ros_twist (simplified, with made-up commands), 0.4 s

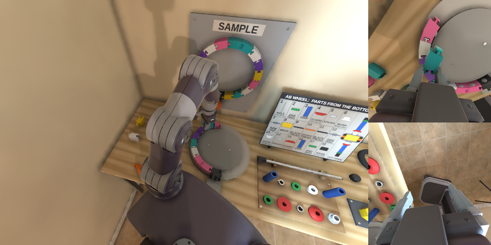R 197 -383 835, 0 0 -100, -90 -43 0, 94. L 437 259 819, -1 0 -100, -46 -89 0, 32. Base. Head 40 54. Camera -3 46 1496, 45 38 -81, 64 -77 0

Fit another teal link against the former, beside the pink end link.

right_twist: {linear: {x: 0.001, y: 0.000, z: 0.000}, angular: {x: 0.00, y: 0.00, z: 0.00}}
right_gripper: {position: 0.094}
left_twist: {linear: {x: 0.192, y: -0.091, z: -0.021}, angular: {x: -0.01, y: 0.00, z: -0.99}}
left_gripper: {position: 0.000}
cmd_vel: {linear: {x: 0.000, y: 0.000}, angular: {z: 0.000}}
head: {pan: 0.00, tilt: 0.00}
